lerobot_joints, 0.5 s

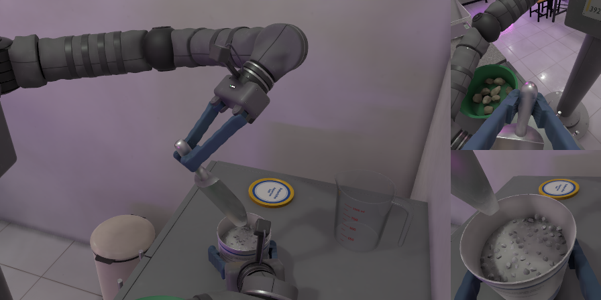R joints 69 15 -79 50 -68 81 -113, 607 71 913, -24 86 -46, 96 27 0, 108. L joints 91 23 -75 64 -85 126 -138, 514 24 1163, -56 -58 -59, -61 78 -18, 14. Camera 668 -581 1570, -13 84 -53, 99 15 0
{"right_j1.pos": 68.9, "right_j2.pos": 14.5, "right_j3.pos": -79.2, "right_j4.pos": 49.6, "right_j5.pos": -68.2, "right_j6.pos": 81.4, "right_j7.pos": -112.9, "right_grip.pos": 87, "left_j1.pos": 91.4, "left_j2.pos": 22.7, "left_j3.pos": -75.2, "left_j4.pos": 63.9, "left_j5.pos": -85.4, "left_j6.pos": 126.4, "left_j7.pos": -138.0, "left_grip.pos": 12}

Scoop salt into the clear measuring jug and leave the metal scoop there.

{"right_j1.pos": 68.9, "right_j2.pos": 14.6, "right_j3.pos": -79.1, "right_j4.pos": 49.7, "right_j5.pos": -68.2, "right_j6.pos": 81.3, "right_j7.pos": -112.9, "right_grip.pos": 83, "left_j1.pos": 90.0, "left_j2.pos": 16.6, "left_j3.pos": -83.9, "left_j4.pos": 48.6, "left_j5.pos": -87.1, "left_j6.pos": 138.7, "left_j7.pos": -154.6, "left_grip.pos": 0}
